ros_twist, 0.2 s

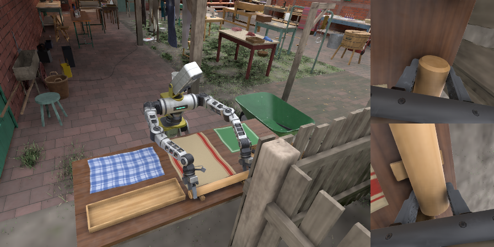R 720 -184 31, 48 0 -88, 88 0 48, 47. L 721 213 32, 48 0 -88, 88 -1 48, 47. Base. Camera 1450 -625 1079, -75 37 -55, 42 91 5

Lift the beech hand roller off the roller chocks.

right_twist: {linear: {x: -0.019, y: 0.001, z: 0.074}, angular: {x: 0.00, y: 0.00, z: 0.00}}
right_gripper: {position: 0.037}
left_twist: {linear: {x: -0.019, y: -0.002, z: 0.072}, angular: {x: 0.00, y: 0.00, z: 0.00}}
left_gripper: {position: 0.037}
cmd_vel: {linear: {x: 0.000, y: 0.000}, angular: {z: 0.00}}
